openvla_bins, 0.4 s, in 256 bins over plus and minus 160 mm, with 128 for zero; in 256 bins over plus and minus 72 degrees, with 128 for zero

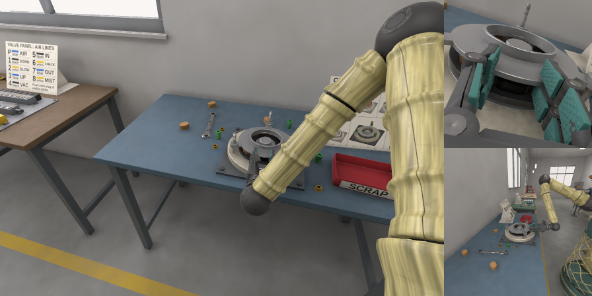R 151 32 804, 25 -50 83, 97 15 -20, 50. Base. Camera 609, 0 -78 -62

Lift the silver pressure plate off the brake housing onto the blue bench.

131 120 139 134 129 127 113 128 128 128
